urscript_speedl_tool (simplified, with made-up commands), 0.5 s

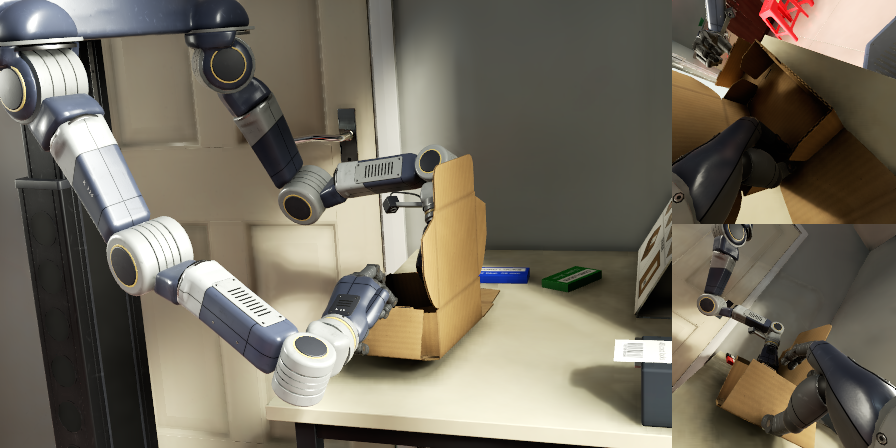R 18 407 1236, 35 53 77, 24 -85 47, 77, tips 17 0 124, 23 91 125, 7 92 125, -10 40 66, -22 39 60. L 156 469 1471, 28 96 0, 45 -13 88, 0, tips 18 -44 123, 22 -61 128, 2 -52 124, -10 -40 64, -22 -39 59. Base. Camera 498, -2 21 98, 100 7 0

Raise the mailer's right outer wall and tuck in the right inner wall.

right: speedl(in_tool([0.000, -0.001, 0.005, 0.08, -0.04, 0.01]), a=5)
right: rq_move(48)
right: set_thumb([-0.004, 0.004, 0.000])
right: set_index([0.000, 0.000, 0.000])
right: set_middle([0.000, 0.000, 0.000])
right: set_ring([0.000, 0.000, 0.000])
right: set_little([0.000, 0.000, 0.000])
left: speedl(in_tool([0.002, 0.000, 0.005, 0.00, 0.00, 0.00]), a=5)
left: rq_move(254)
left: set_thumb([0.000, 0.000, 0.000])
left: set_index([0.000, 0.000, 0.000])
left: set_middle([0.000, 0.000, 0.000])
left: set_ring([0.000, 0.000, 0.000])
left: set_little([0.000, 0.000, 0.000])
set_base([0.000, 0.000, 0.000])
